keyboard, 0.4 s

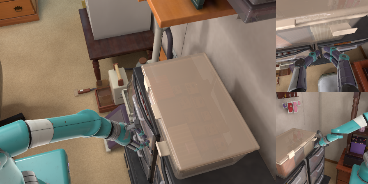R 25 820 379, 73 67 10, 13 0 -99, 8, tips 0 -12 122, 10 11 123, -10 11 123. Camera 946, 0 82 57, 100 -1 0

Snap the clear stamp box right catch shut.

> d32 r6 s35 e2
